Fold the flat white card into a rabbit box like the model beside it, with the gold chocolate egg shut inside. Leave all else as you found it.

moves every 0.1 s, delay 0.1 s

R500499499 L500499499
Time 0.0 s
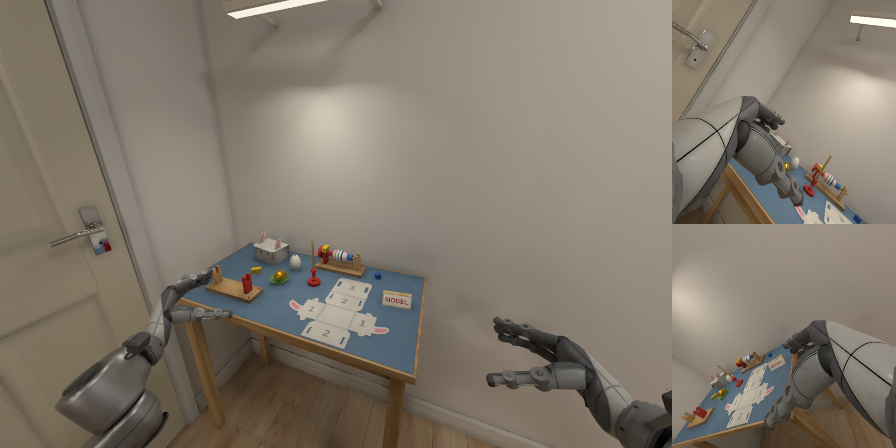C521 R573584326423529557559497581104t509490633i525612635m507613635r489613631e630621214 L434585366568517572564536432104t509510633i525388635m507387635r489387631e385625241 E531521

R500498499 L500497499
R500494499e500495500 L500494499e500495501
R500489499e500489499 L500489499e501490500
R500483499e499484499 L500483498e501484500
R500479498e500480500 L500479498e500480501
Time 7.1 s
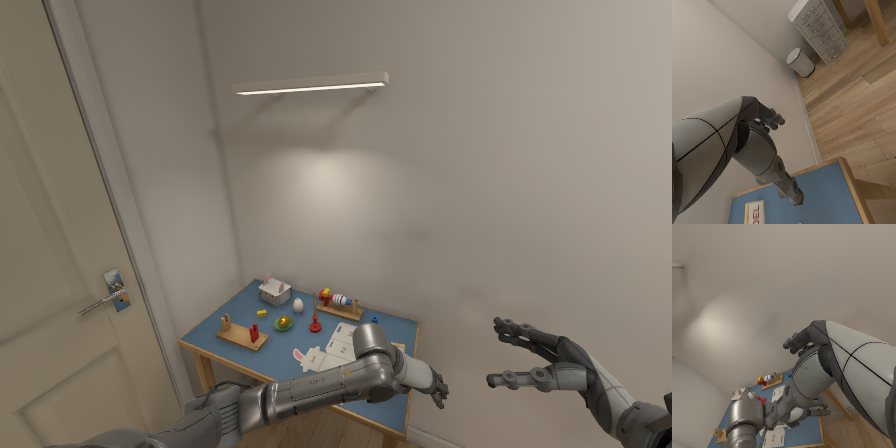C521 R572584325423529557559497581104t509490633i525612635m507613635r489613631e629621214 L554658355510597524402506516104t509510633i525388635m507387635r489387631e446634320 E531521

Le520518478
hold
hold
hold
hold
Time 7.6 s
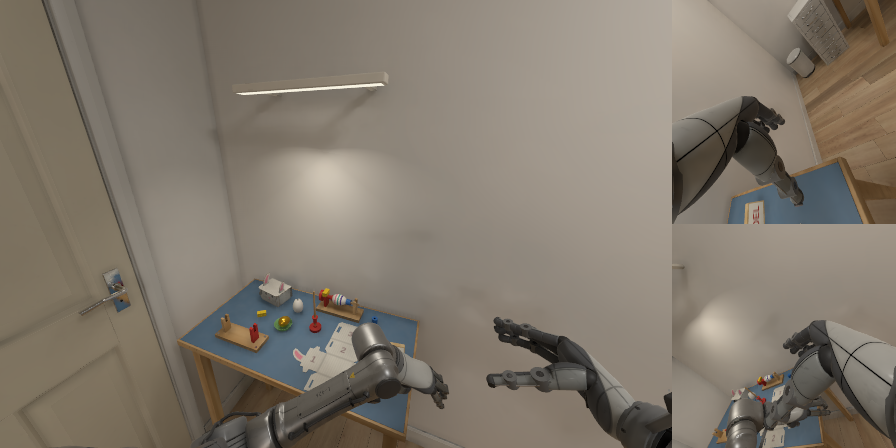C521 R572584325423529557559497581104t509490633i525612635m507613635r489613631e629621214 L554658355510597524401506516104t509510633i525388635m507387635r489387631e451639314 E531521

hold
B500502500
B499509499
B499520498
B498530497
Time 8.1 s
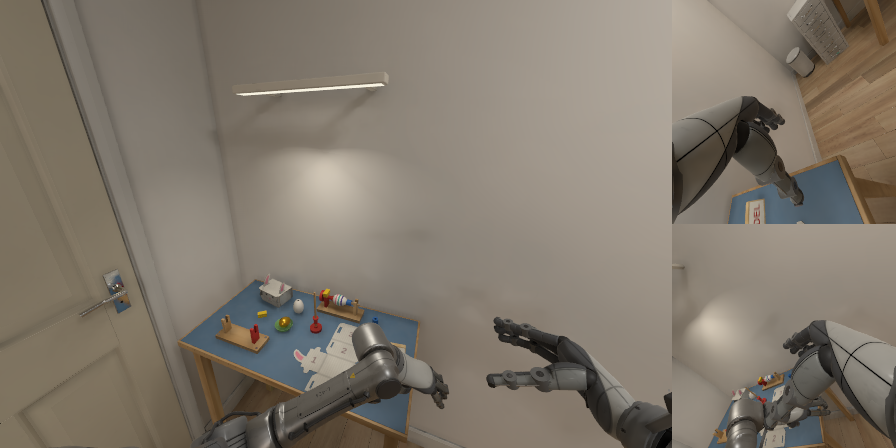C521 R572584325423529557559497581104t509490633i525612635m507613635r489613631e627622215 L553658355509596525401506516104t509510633i525388635m507387635r489387631e449639315 E531521

B498539496
B497548495
B497555494
B497560493
B497564493
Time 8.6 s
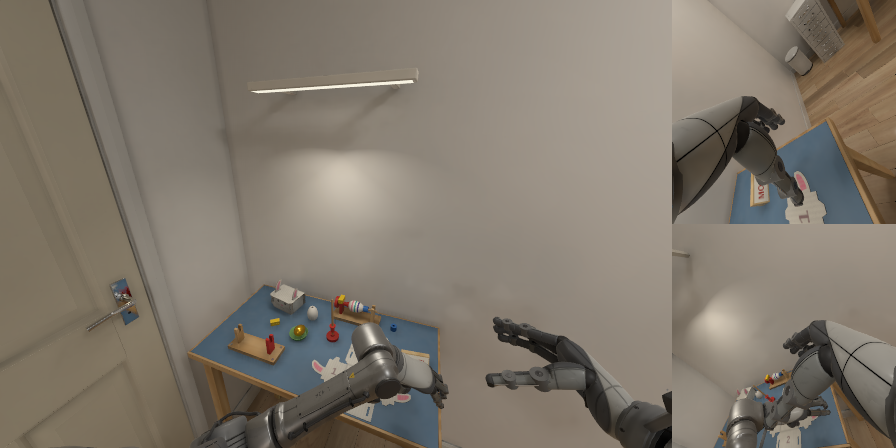C521 R572584325423529557559497581104t509490633i525612635m507613635r489613631e629621214 L554658355510596525401506516104t509510633i525388635m507387635r489387631e450639315 E531521

B496567493
B496568493
B496567494
B496564494
B497560494
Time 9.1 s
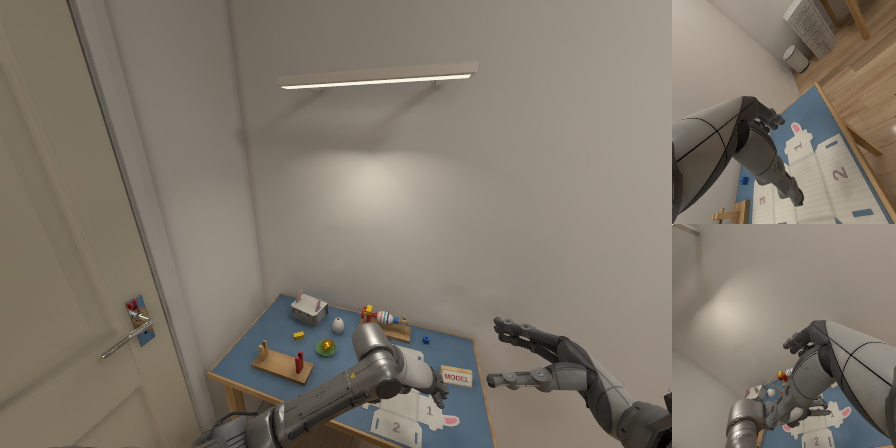C521 R573584325424529557559497581104t509490633i525612635m507613635r489613631e630621213 L554658355510596524401506516104t509510633i525388635m507387635r489387631e451639314 E531521

B497555494
B497547495
B498539496
B499530497
B499520498
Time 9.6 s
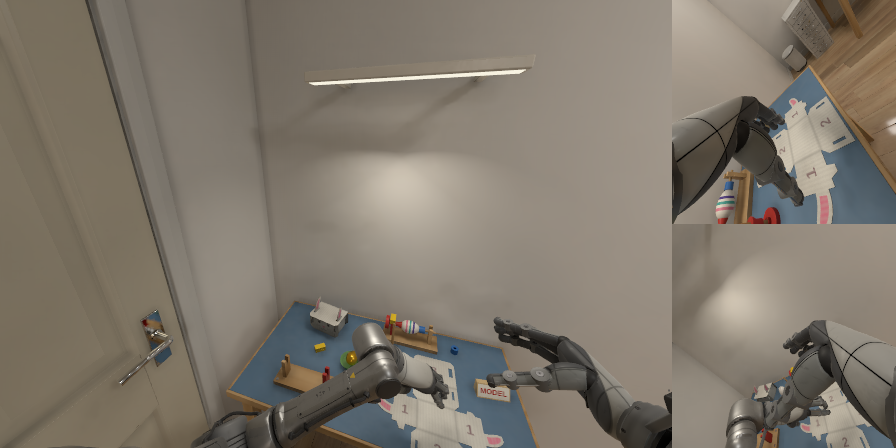C521 R573583325424530557559497581104t509490633i525612635m507613635r489613631e630621213 L555658355510596524401506516104t509510633i525388635m507387635r489387631e452639314 E531521

B499510499
hold
hold
hold
hold
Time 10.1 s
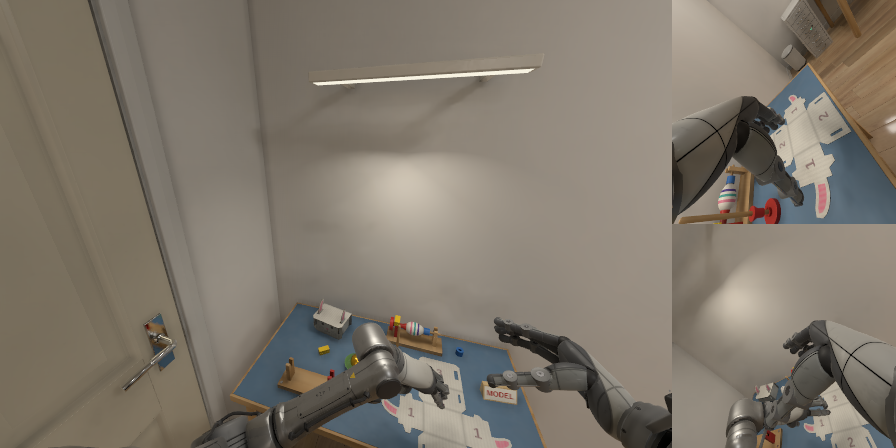C521 R572584325423529557559497581104t509490633i525612635m507613635r489613631e629621214 L554658355510596524401506516104t509510633i525388635m507387635r489387631e450639315 E531521

hold
E496503
E476520
E445545
E413571
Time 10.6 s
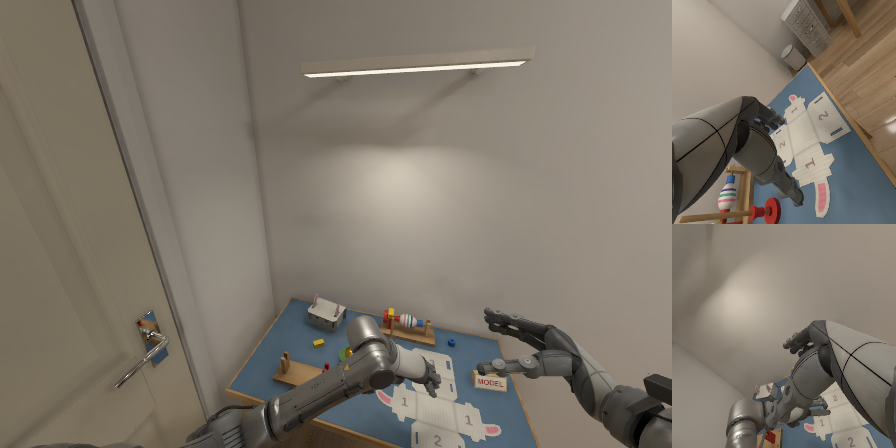C525 R563582331419529550552497585104t509490633i525612635m507613635r489613631e630620225 L543656359508596525400506507104t509510633i525388635m507387635r489387631e443637310 E526525

E395586
E397585
E419566
hold
hold
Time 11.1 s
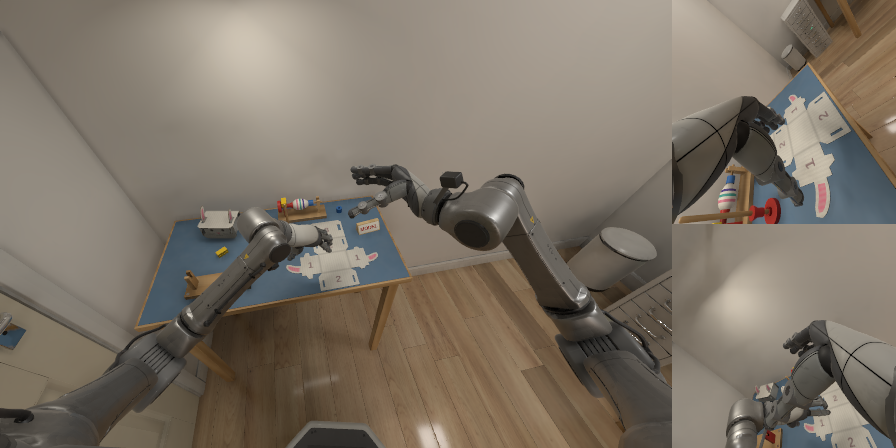C547 R510573351405529509509497600104t509490633i525612635m507613635r489613631e616611285 L479647367496596526407506463104t509510633i525388635m507387635r489387631e412628279 E500546

hold
hold
L500499499
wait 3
R497497497498499502500
R493494493495497506500e499499502
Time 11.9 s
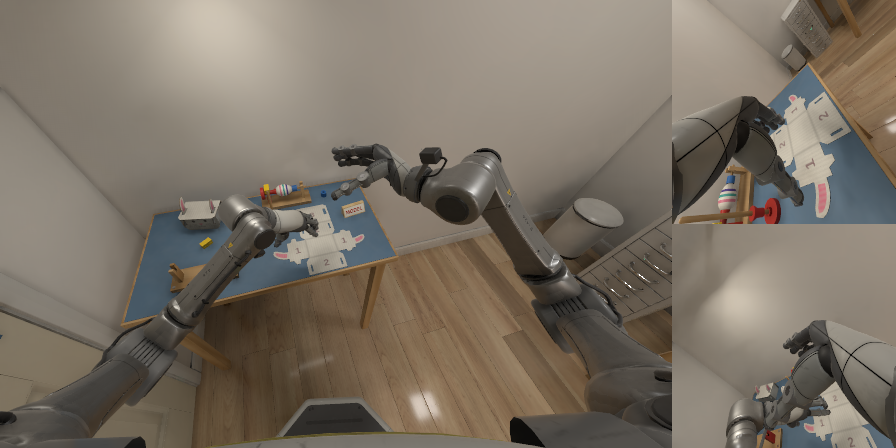C549 R505572351404529505504497600104t509490633i525612635m507613635r489613631e613610290 L473646366495596526409506459104t509510633i525388635m507387635r489387631e409627275 E498548

R489490488491495511500e501497503
R486486483487493515500e500496505
R483481480482490519500e499495507
R482476479476488524500e499494508
R485472480470488527500e499493508
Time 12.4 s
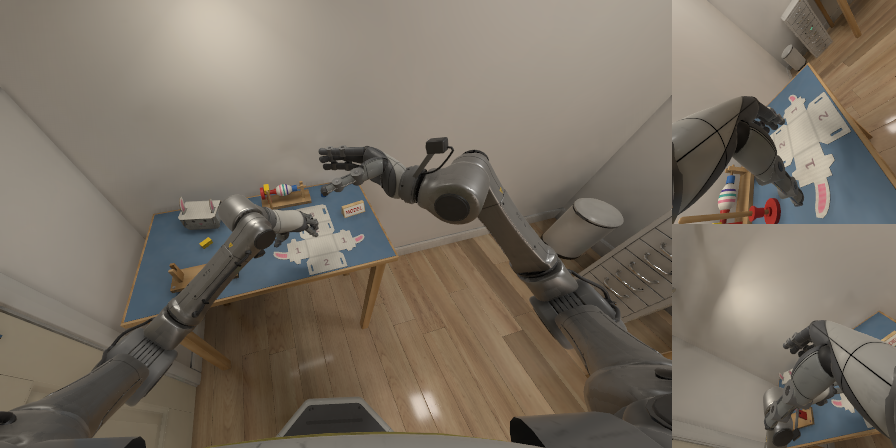C549 R497564343401501488489521597104t509490633i525612635m507613635r489613631e613608293 L473646366495596526409506459104t509510633i525388635m507387635r489387631e409627275 E498548

R488468483464487529500e499493509
R491466490458486531500e498492510
R495467499451487532500e498491510
R499471511445487532500e498491510
R502478523440488532500e497492510
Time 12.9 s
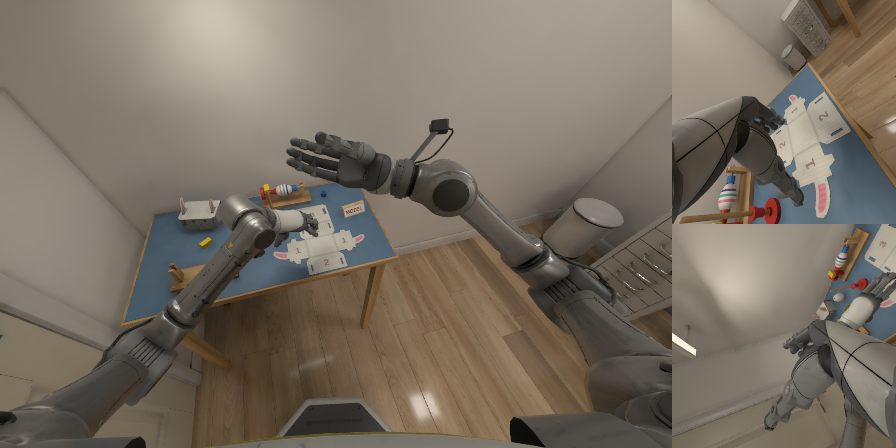C549 R493544339422437493443564552104t509490633i525612635m507613635r489613631e613602299 L473646366495596526409506459104t509510633i525388635m507387635r489387631e410627275 E498548

R503490537436490531500e496492510
R503504547432492530500e496492511
R503520554430494529500e496492510
R503536557428498528500e497490510
R503554556428502526500e498488510
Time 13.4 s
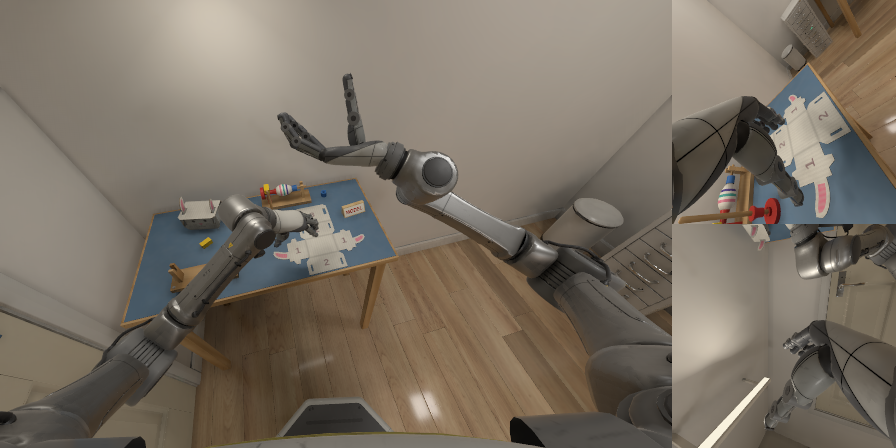C549 R497546367459444572409528470104t509490633i525612635m507613635r489613631e612597305 L473646366495596526409506459104t509510633i525388635m507387635r489387631e410627275 E498548

R505568550429507524500
R508577541432512522500e499487510
R511583531436516519500e499488509
R515585520440519517500e499487509
R519583510444522514500e500486509
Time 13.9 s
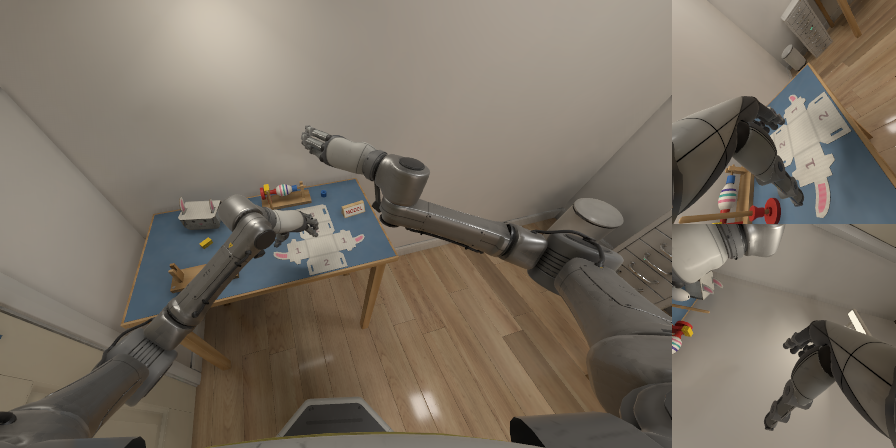C549 R502590391480545587410457502104t509490633i525612635m507613635r489613631e611591309 L473646366495596526409506459104t509510633i525388635m507387635r489387631e410627275 E498548

R522577500450524511500e499487508
R523569494457525507500e499488508
R524560489463525504500e498489508
R523550487469523502500e498491507
R520539486475519501500e498492505
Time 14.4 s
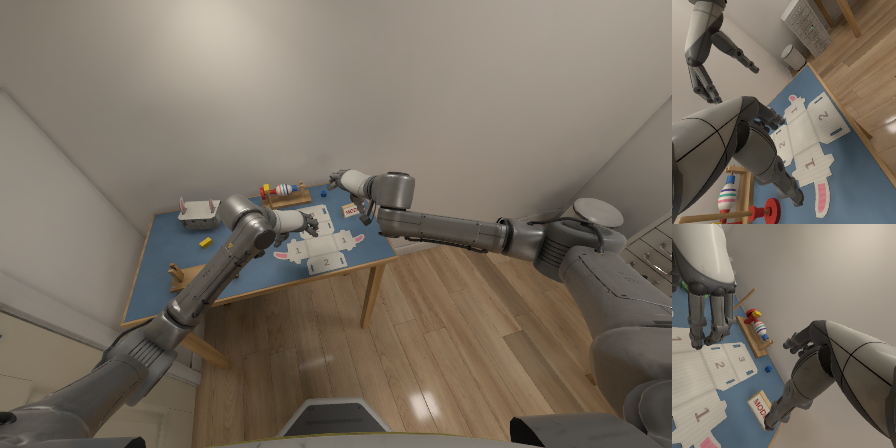C549 R514631387495595531435474571104t509490633i525612635m507613635r489613631e611586312 L473646366495596526409506459104t509510633i525388635m507387635r489387631e410627275 E498548

R516529487481515500500e498493505
R512519490487512500500e498495504
R508512493492508499500
R503504497
hold
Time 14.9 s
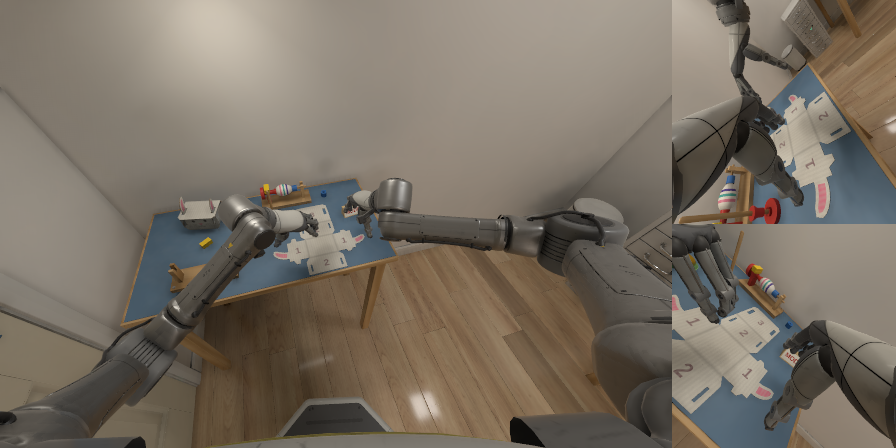C549 R522644381499600504454496589104t509490633i525612635m507613635r489613631e611584313 L473646366495596526409506459104t509510633i525388635m507387635r489387631e409627275 E498548

hold
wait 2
R500498498
hold
hold
Rt500501500i500499500m500499500r500499500 L497499501t500499500i500501500m500501500r500501500
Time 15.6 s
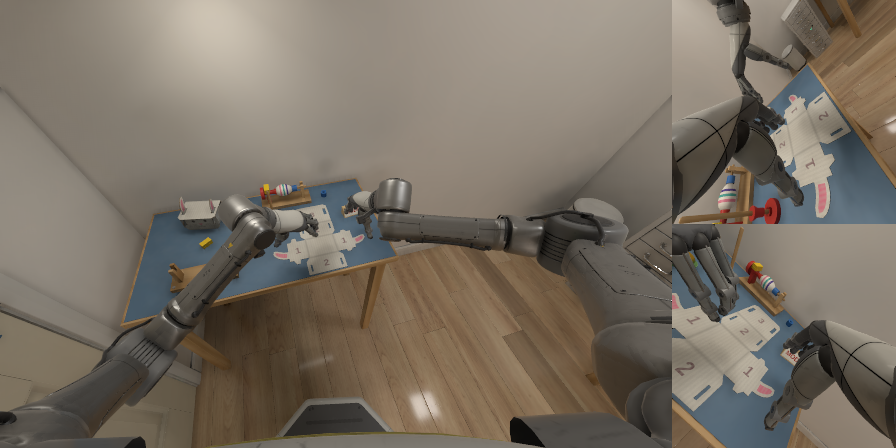C549 R521644381499600504454496589104t509490633i525612635m507613635r489613631e611584313 L473646366495596526409506459104t509510633i525388635m507387635r489387631e410627275 E498548

Rt501504501i500496501m500496500r500496500 L495499502t501496501i500504501m500504500r500504500
Rt501507500i500493500m500492500r500493500 L497499502t501493500i500507500m500508500r500508500
Rt501509500i500491500m500490500r500490500 L499500500t501491500i500509500m500510500r500510500
Rt502510500i500490500m500489500r500489500 Lt502490500i500510500m500511500r500510500
Rt502510500i500490500m500490500r500489500 Lt502490500i500510500m500510500r500510500
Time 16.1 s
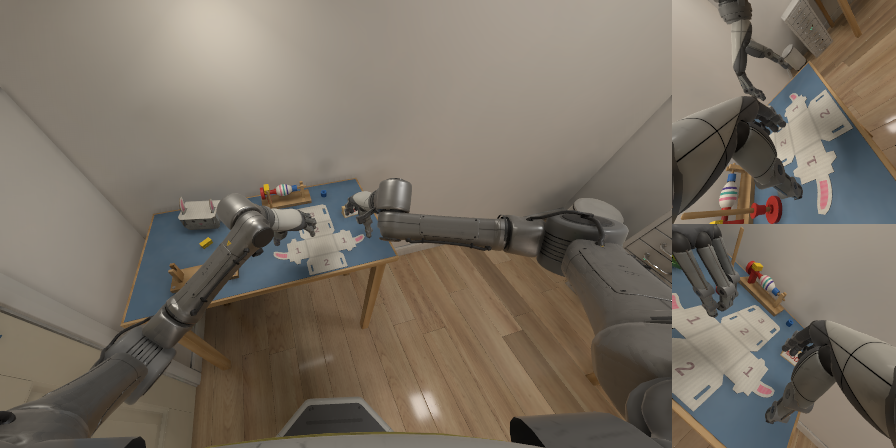C549 R522644381499600504454496589088t510499634i525603635m506603635r489604631e611584313 L472646367495596526409506459088t510501634i525397635m506397635r489396631e409627275 E498548

Rt502510500i500490500m500489500r500490500 Lt501495500i500505500m500505500r500505500
Rt502511500i500490500m500489500r500490500 Lt501496500i500504500m500504500r500505500
Rt502511500i500490500m500489500r500489500 Lt500492500i500503500
Rt502511500i500489500m500489500r500489500 Lt500499500i500501500m500501500r500501500
Rt502510500i500489500m500489500r500489500 Lt500496500i500502500m500502500r500501500
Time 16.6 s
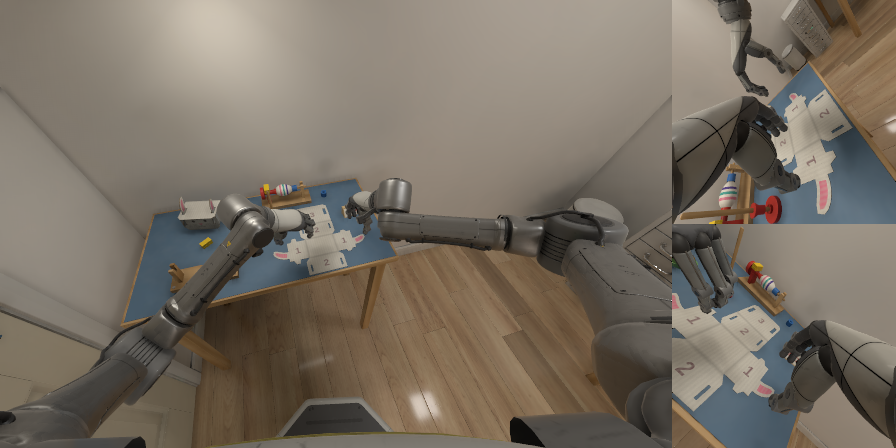C549 R522644381499600504454496589055t513515634i525586636m506586635r489587631e611584313 L472646367495596526409506459068t512490634i525406636m506405635r489406631e409627275 E498548

Rt501509501i500489500m500489500r500489500 Lt500502500i501500500m500501500
Rt501508501i500489500m500490500r500489500 Li501500500
Rt501508500i500494500m500495500r500495500 Li500499500
R501509502499500500500t501504500i500496500m500496500r500496500 L499507501
R503523506498500500500t500501500m500499500r500499500 L498519503499501500500
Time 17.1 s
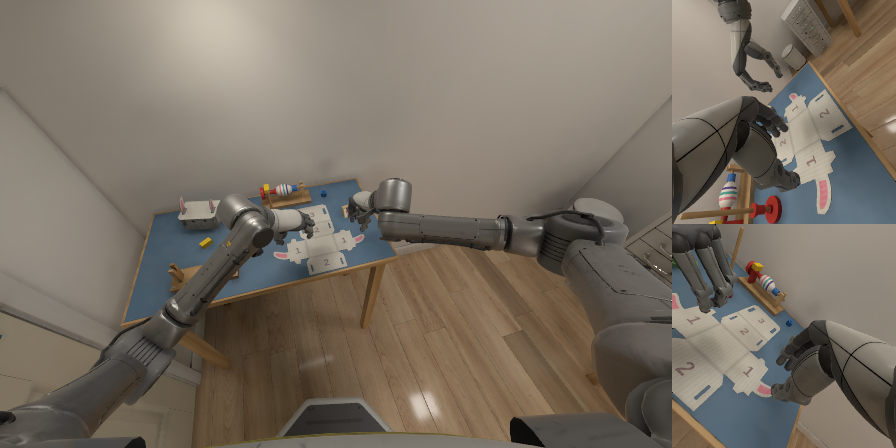C549 R522644381499600504454496589028t515528635i525572636m506572635r489572631e611584313 L472646367495596526409506459068t512491634i525406636m506406635r489406631e409627275 E498548

R503532507497500500500t500506498i500495499m500497499 L497527505
R504534507497500499500t500502500i500499500m500499500 L497529505499500500500
R503528505i500501500 L499526502
R503520502m500501500e493508499 L500522500
R502513499 L500517499
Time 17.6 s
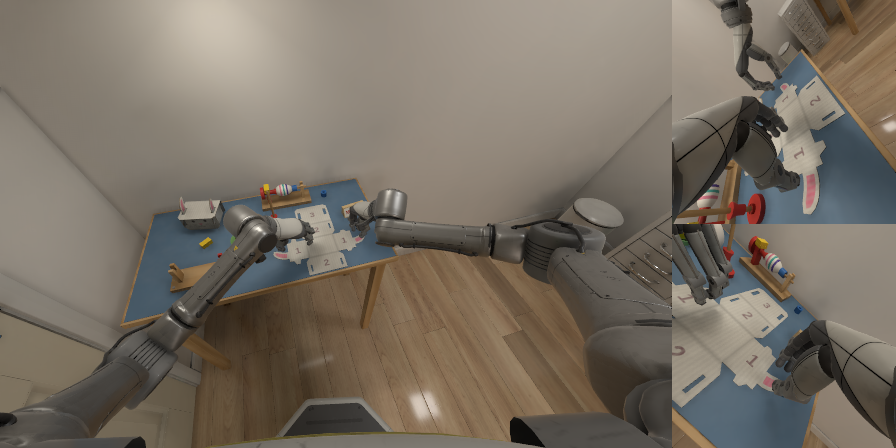C549 R523661385500600499453501589022t515531634i525570635m506570635r489571631e606591312 L471661369495597524409505459069t512491634i525406636m506406635r489406631e411628273 E498548

R501510499 L500513498
R500506499 L500508499
hold
R500500500 L499504499
hold
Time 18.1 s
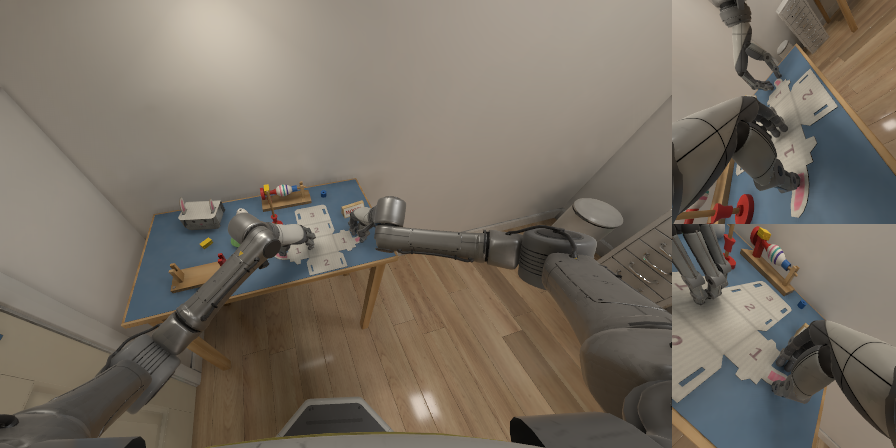C549 R524665385500600500454500589023t515531634i525570636m506570635r489571631e605593312 L471665370494597524409505459070t512492634i525406636m506406635r489406631e411629273 E498548

hold
Li500501500
hold
R500500499 Lt500500501
R500501499
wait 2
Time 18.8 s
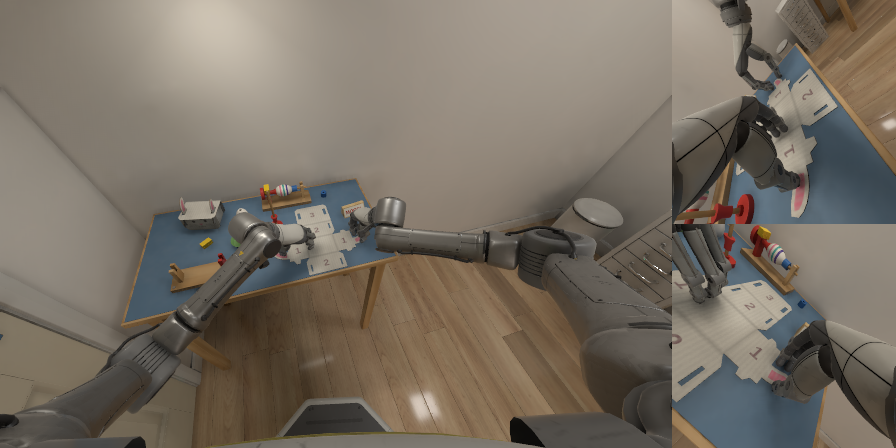C549 R524666385500600500454500589023t515531634i525570636m506570635r489571631e605593312 L471665370494597524409504459069t512492634i525407636m506406635r489406631e411629273 E498548

R499499500
R499500500t501503500i500497500m500498500r500497500 L499504499500500498500
Rt501506500i500495500m500496500r500495500
Ri500495500m500496500r500495500 Li500501500
Rt501505500i500494500m500496500r500495500 Lt500495500i500503500m500502500
Rt501505500i500494500m500496500r500495500 Lt500490500i500506500m500503500
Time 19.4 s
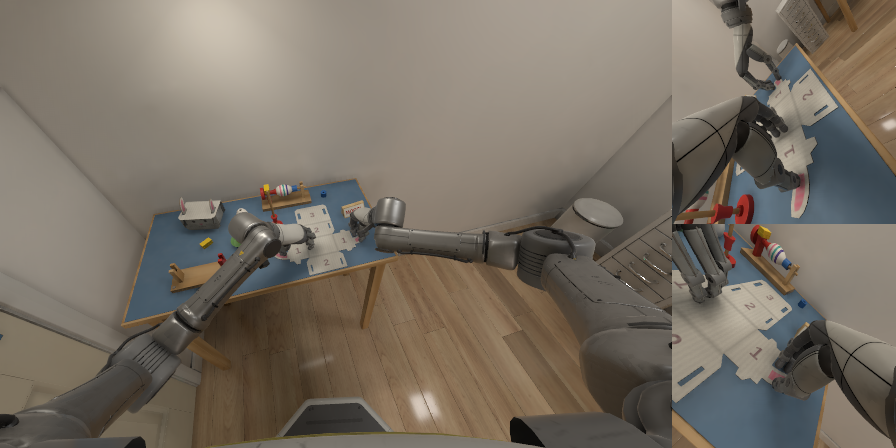C549 R524666385500600500454500589013t516537635i525565636m506566635r489565631e605593312 L471665370494597524409504459069t512492634i525408636m506407635r489406631e411629273 E498548

Rt501505500i500494500m500496500r500495500 Lt500489500
Rt500500499i500494500m500496501r500495500 Lt500491500i500502500
Rt501503499i500498499m500499500r500494500 Lt500493500i500499500m500499500
Rt501508498i499497498m500499499r500496500 Lt500496500i500498500
Rt501511497i499496498m500499498 Lt500497500i500497500
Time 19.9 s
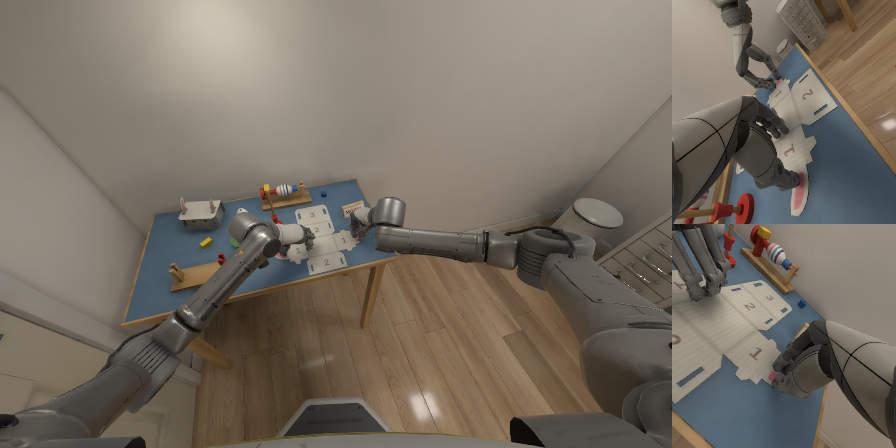C549 R524666385500600500454500589009t516537635i525560636m506563636r489557632e605593312 L471665370494597524409504459065t512491634i525411635m506408635r489406631e411629273 E498548

Rt501511497 Lt500498500m500499500
Rt501510497 Lt500498500i500498500m500499500
Rt501510497 L499504499t500498500
Rt501510497 Lt500498500m500499500
R500501499 Lt500499500i500499500
hold
Li500499500
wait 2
R497496499501500494500
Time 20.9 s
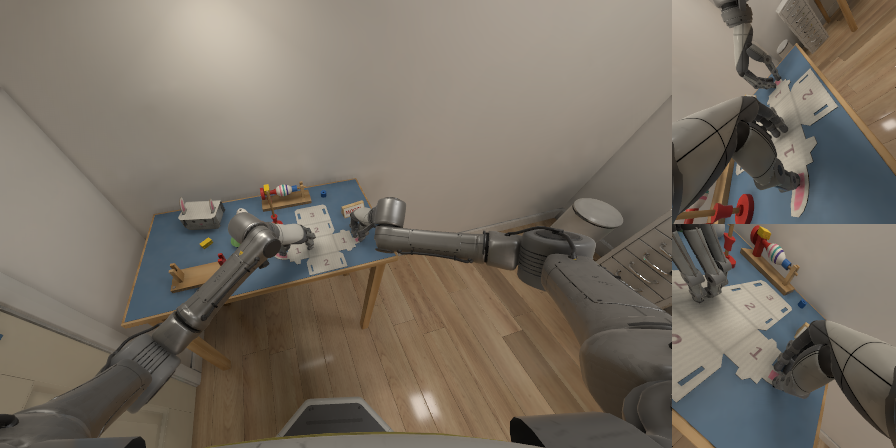C549 R524666385500600500454500589009t516537635i525561636m507564635r489557632e605593312 L471665370494597524409505459068t512492634i525408635m506407635r489406631e411629273 E498548

R495491498503500488500
R493488498504500484500
R492487498504500482500
R491487498505500482500
R490488497505500483500
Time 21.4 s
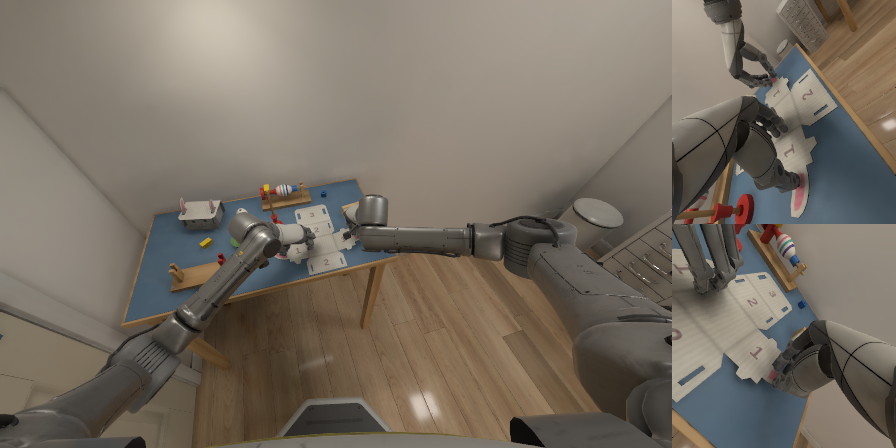C549 R522660385527596507454506589008t516538635i525561636m506562634r489557632e597590318 L471665370494597524409505459068t512492634i525407635m506407635r489406631e411629273 E498548

R489489497505500482500
R488489497505500481500e467491516
R487490496505500481500
R487490496504500482500
R488492497504500484500
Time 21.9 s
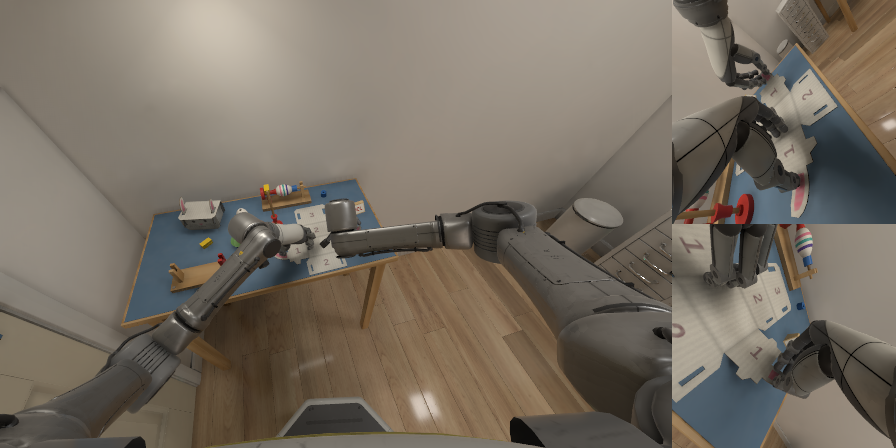C549 R518654384557581515458513590008t516538635i525561636m506562634r489557631e581587325 L471665370494597524409505459069t512492634i525407635m506407635r489406631e411629273 E498548

R489493497504500486500
R492495497502500490500
R496497498501500495500t501509497i499495498
R501500498502499501500t500503499i500500499m500504501r500506500 Lt500501500i500499500
R504501498503498505500t498492500i500511500m500512501r500516501 Lt500501500
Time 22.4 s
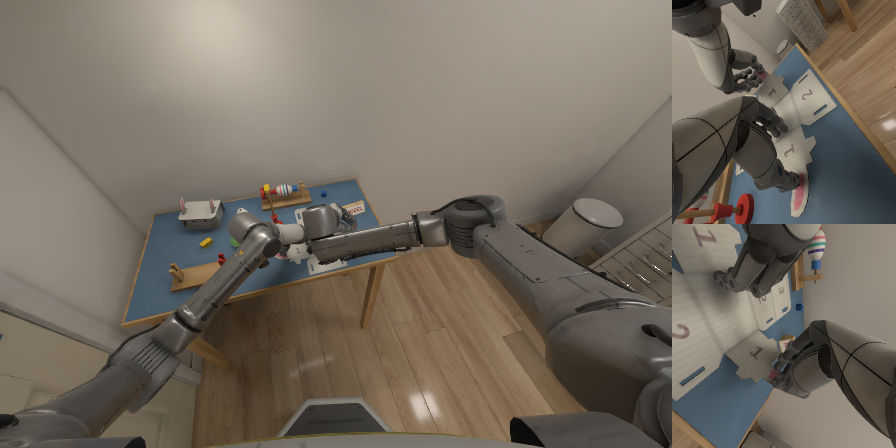C549 R515652383568571520459514590008t517538634i525562636m506563634r489558631e573586326 L471665370494597524409505459068t512492634i525407635m506407635r489406631e411629273 E498548

R507503498503497509500t497484500i501513500m500516501r500520500
R509504497504496513500i500516500m500513500r500513499
R512504497506496516500r500509499e536504489
R513505497506495517500r500505500
R512507498506495517500 Lt500500501
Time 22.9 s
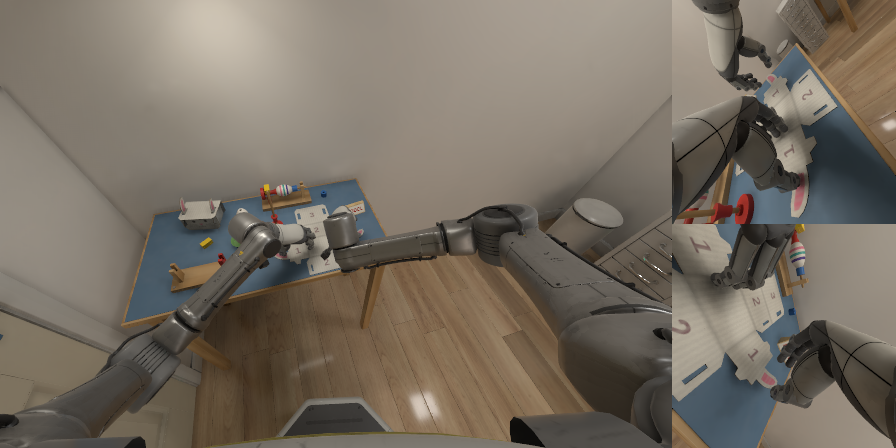C549 R519655382547583531451495587041t514523634i525579636m506580635r489579631e590589321 L471666370494597524409505459069t512492634i525407635m506407635r489406631e411629273 E498548

R511507498507495517500t500499500
R509507499507495517500
R508507499506496516500
R507507500506496516500e523513479
R506508500507495517500e521515477
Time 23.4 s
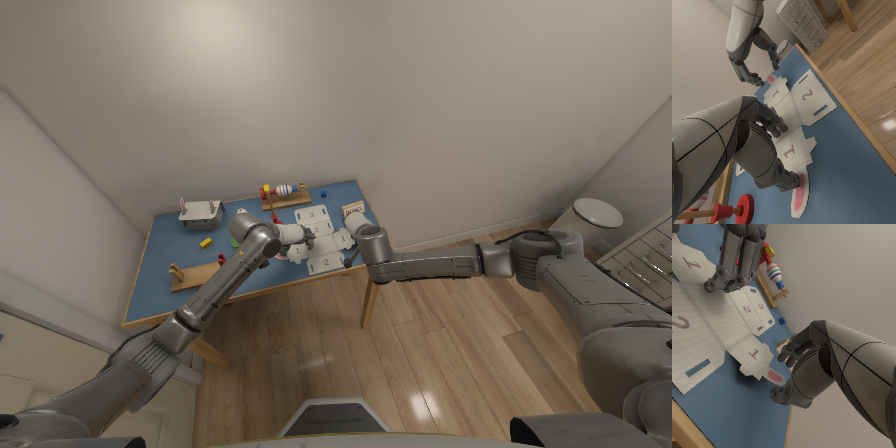C549 R522659382517588544450470581042t514522634i525580636m506580635r489580631e606595310 L471665370494597524409505459069t512492634i525407635m506407635r489406631e411629273 E498548

R505508500506495516500e517516477 Lt500499500
R504507501505496513500e511515480
R501505506503497507500 Lt500499499
R498503511501499503500
R495497511500500502500
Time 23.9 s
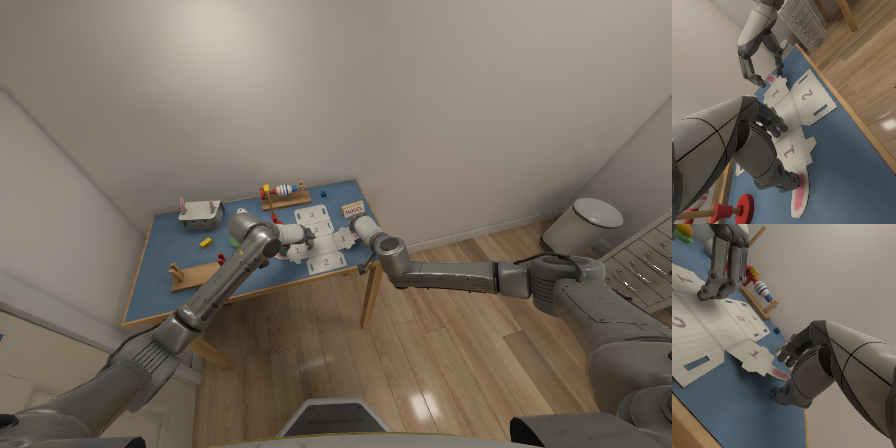C549 R523662385498586550452455575042t514522634i525580636m506580635r489580631e610601303 L471665370494597524409505459069t512492633i525407635m506407635r489406631e411629273 E498548

R493490508499500502500
R491479504496501504500
R487469501494501507500 Lt500499501
R480466500491501510500e498479517
R471468499488501512500 Lt500498501
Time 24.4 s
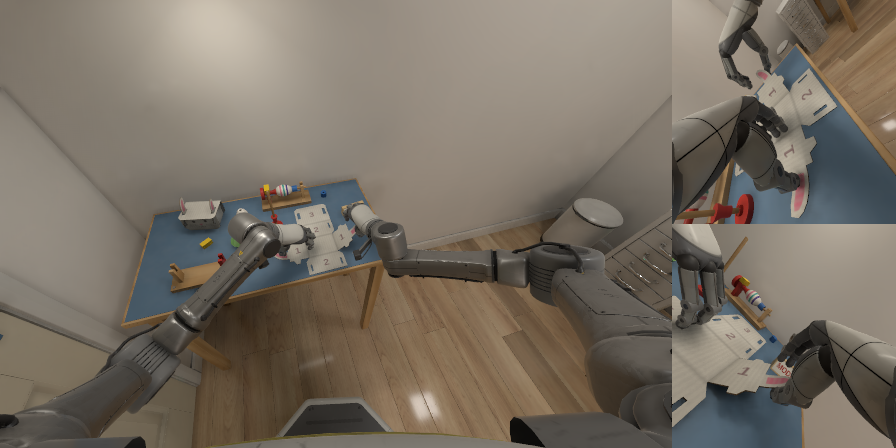C549 R516650387489590542458457580042t514521634i525580636m506580635r489580631e609595308 L471665370494597524409505459069t512492634i525407635m506407635r489406631e411629273 E498548

R464476496488501511500
R459485493490501509500
R457495491492500508500t500501499e473504512
R458504490494500506500e472509509
R465510491496500504500e473514504
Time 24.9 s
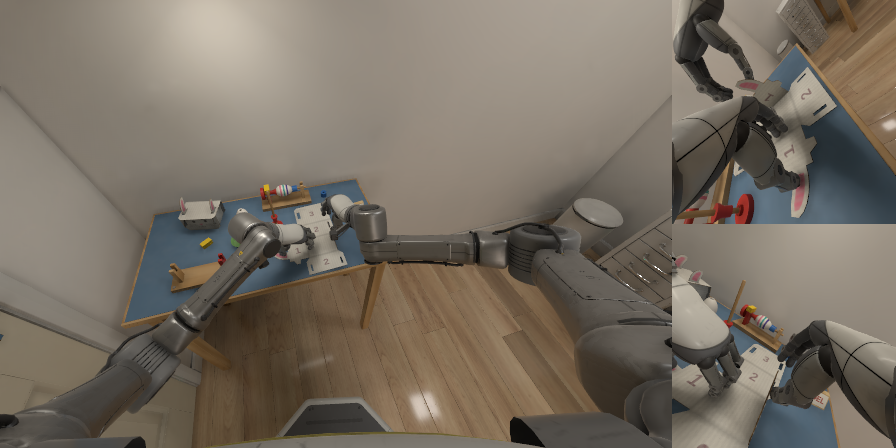C549 R494645383474593526465466587042t514522634i525580636m506580635r489580631e598594315 L471665370494597524409505459069t512492634i525406635m506407635r489406631e411629273 E498548

R475512493498500503500e479514500
R501501498499500502500e501502498
R527487501e524488497
R540476499t500500501e537478496
R540472493i500499500m500499501r500499500e539476493
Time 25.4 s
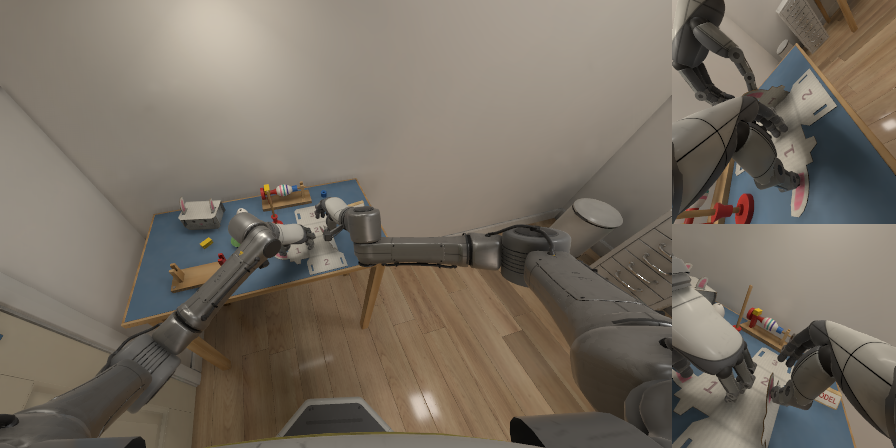C549 R498642381471593524466467588041t514522634i525580636m506580635r489580631e603592314 L471665370494597524409505459069t512492634i525406635m506407635r489406631e411629273 E498548

R533480483502499499500t500502500i500497499m500499500e535484488
R524492477503499498500t500501500i500499500
R513498483
hold
hold
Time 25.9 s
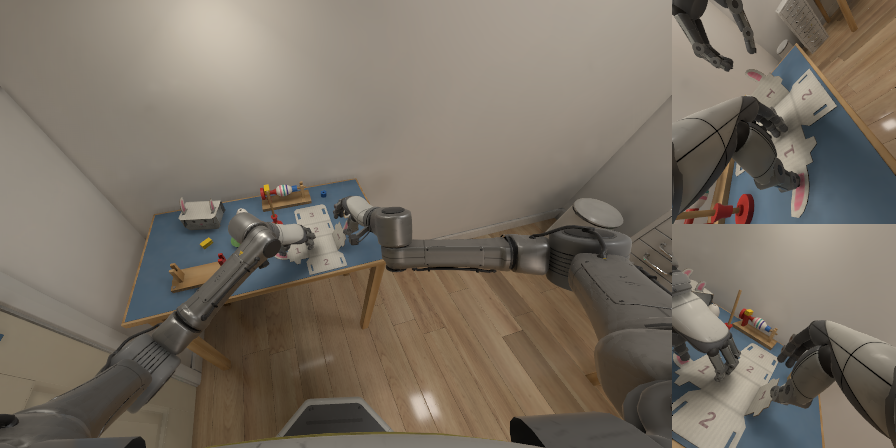C549 R509637374472592526465465587039t514523634i525579636m506579635r489579631e614588309 L471665370494597524409505459069t512492634i525406635m506407635r489406631e411629273 E498548

hold
R500500499
hold
R500500499 Lt500498500
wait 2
R507503481506498497500 Lt500498500
R514505463512496494500
R516506455515496493500e519518471
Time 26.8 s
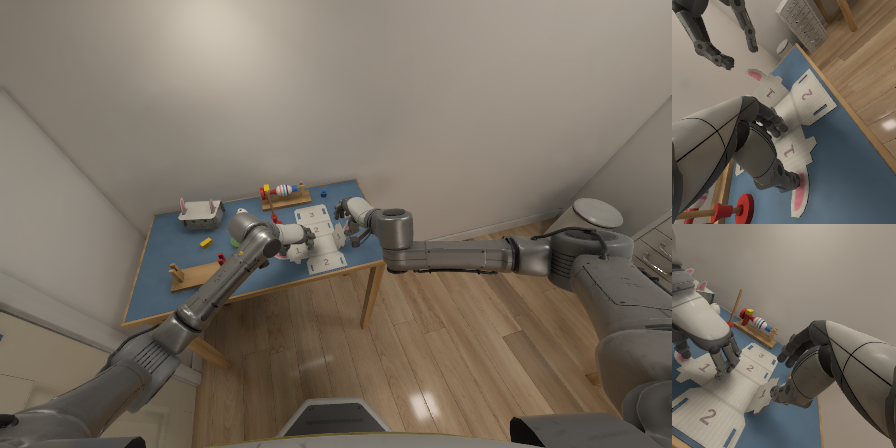C549 R511638369474592531462461584039t514523634i525579636m506579635r489579631e619592303 L471665370494597524409504459069t512492634i525406635m506407635r489406631e411629273 E498548

R514507455516496492500e517516472
R511507460515495493500e514515474
R509506468512496494500e511512478
R505503481507498497500
R501501493502499499500
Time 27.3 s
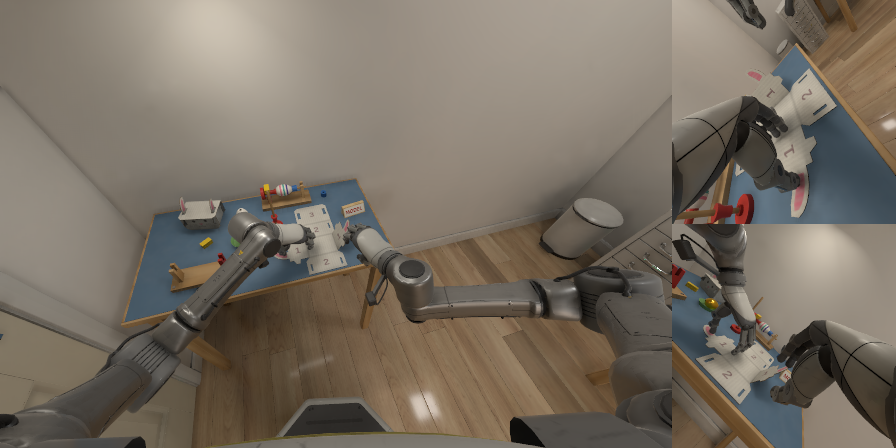C549 R518640350482583552451446569039t514523634i525579636m506579635r489579631e625599291 L471665370494597524409505459069t512492634i525406635m506407635r489406631e411629274 E498548

hold
hold
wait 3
R499499500
hold
hold
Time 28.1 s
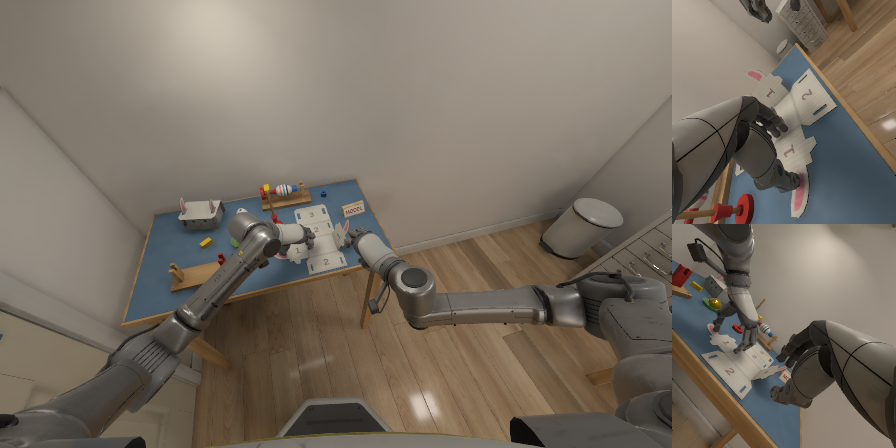C549 R518640350482583552451446568039t514523634i525579636m506579635r489579631e625598291 L471665370494597524409504459069t512492634i525406635m506407635r489406631e411629274 E498548

hold
R497501499501500499500 L506486502495502498500t501495500i500503500m500503500r500504500
R495502499502499499500 L514468505490504497500t501492500i500507500m500507500r500507500
R495503499502499499500 L520455508489505497500t501491500i500510500m500510500r500510500
R495503499503499499500 L524454508488505498500t502490500i500511500m500511500r500510500
R494503498503499499500 L531459509488505498500t502490500i500511500m500511500r500511500
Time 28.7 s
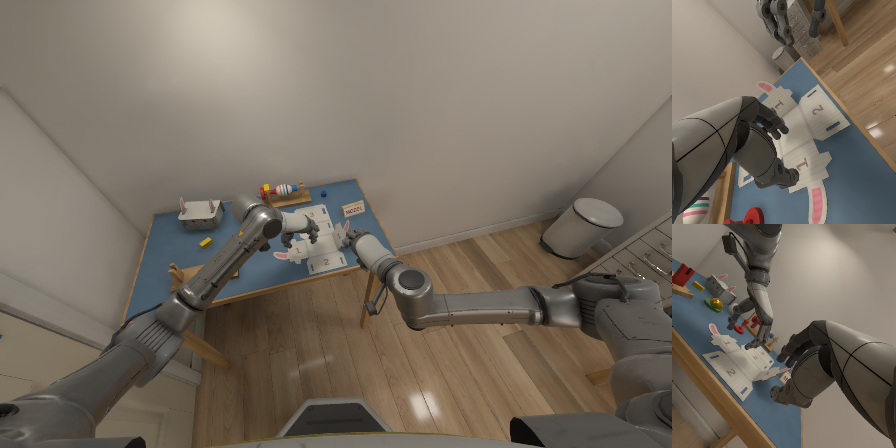C549 R516642349483582554449445567039t514523634i525579636m506579635r489579631e623600291 L477652372498599511407502464052t513483634i525415636m506415635r489415631e414620288 E498548

R493504498503499499500 L537465512488505498500t501491500i500505500m500505500r500505500
R492504499503499498500 L541471513489505499500t500498500i500505500m500505500r500505500
R492504499503499498500 L543477514490504499500t500498500i500504500m500504500r500504500
R492504499504499498500 L540485512491502500500t500502500i500501500m500501500
R492505498504499499500 L536493509491501503500t500492499i500504499m500502499
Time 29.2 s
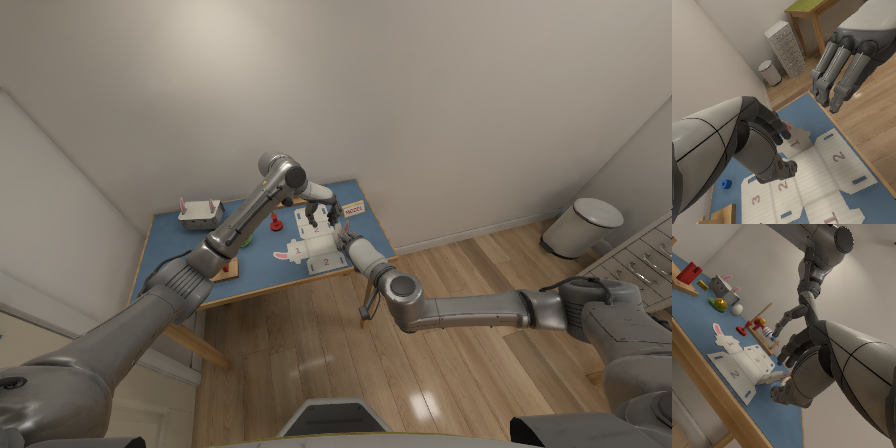C549 R512644349484579559446443562039t514523634i525579636m506579635r489579631e619604291 L499637378499599489404496472033t514475634i525425636m506426635r489425631e431606309 E498548

R492505498503499499500e493504503 L534499507491500508500t500500501i500501500m500501500e537468527
R492505498503499499500 L532502507490499512500t500501500m501500500e540461527
R493505499503499498500 L527504507491499513500t500494499i500504500m500503500
R494505499502499498500 L520506505493499512500t500499500i501500500m500500501
R493504499502499499500 L510510501497499508500i500499500m499500500
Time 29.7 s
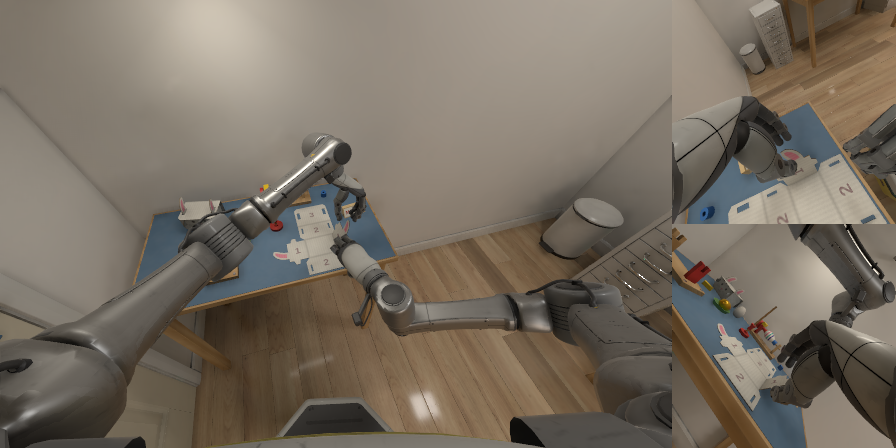C549 R508647349485576563444441558039t514523634i525579636m506579635r489579631e615607292 L515638382482594471407474474026t515471634i525428635m507427635r489426631e453588321 E498548

R493505499502499499500 L500516498499499504500t500501501i500501500m500501500r500502500
R494505499502499499500 L492522497t501497500i500505500m500505500r500505500
R495505500502499499500 L489525496t501495500i500505500
R496505500 L488525496t501495500i500505500m500505500r500505500
R497505500501500500500 L489522496t501496500i500505500m500506500r500505500
